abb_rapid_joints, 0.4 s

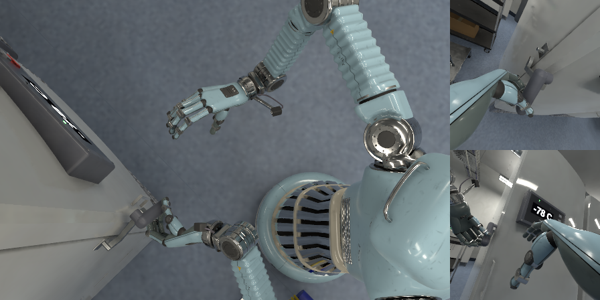R joints 59 84 -118 108 85 67 10, 457 -249 1063, 48 59 -65, 71 17 68, 108, tips 16 23 126, 25 155 127, 7 155 127, -11 156 122, -28 156 103. L joints 36 22 -45 114 3 -82 148, 542 -48 1066, 43 -85 -31, -66 -53 54, 36, tips 17 -63 128, 24 -115 127, 6 -114 128, -11 -113 122, -28 -111 106. Torso joints 521. Camera 382 -19 2281, 0 -15 -99, -100 -1 0
T_ROB_R: MoveAbsJ [58.9,83.7,-118.2,107.5,84.7,67.1,10.2], vmax, fine, tool0;
T_ROB_R: g_MoveTo 108.0;
T_ROB_R: Set_thumb [16.1,22.8,126.3];
T_ROB_R: Set_index [25.2,155.4,127.5];
T_ROB_R: Set_middle [6.5,155.2,127.3];
T_ROB_R: Set_ring [-11.4,155.9,122.4];
T_ROB_R: Set_little [-28.0,155.9,103.0];
T_ROB_L: MoveAbsJ [35.7,21.7,-45.0,114.2,2.6,-82.2,148.5], vmax, fine, tool0;
T_ROB_L: g_MoveTo 35.7;
T_ROB_L: Set_thumb [16.8,-62.6,127.6];
T_ROB_L: Set_index [24.0,-115.3,127.3];
T_ROB_L: Set_middle [5.8,-114.3,127.6];
T_ROB_L: Set_ring [-10.8,-113.5,122.4];
T_ROB_L: Set_little [-27.8,-111.2,105.9];
Set_torso [520.8];

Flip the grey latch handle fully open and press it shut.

T_ROB_R: MoveAbsJ [58.9,83.6,-118.2,107.4,84.7,67.1,10.3], vmax, fine, tool0;
T_ROB_R: Set_middle [6.6,155.1,127.3];
T_ROB_R: Set_ring [-11.4,155.8,122.5];
T_ROB_L: MoveAbsJ [35.9,24.0,-54.0,109.9,-15.4,-78.0,148.5], vmax, fine, tool0;
T_ROB_L: g_MoveTo 20.7;
T_ROB_L: Set_thumb [13.8,-74.6,125.6];
T_ROB_L: Set_index [24.1,-101.1,125.1];
T_ROB_L: Set_middle [5.9,-106.2,126.2];
T_ROB_L: Set_ring [-10.8,-112.2,122.3];
T_ROB_L: Set_little [-27.7,-111.8,105.9];
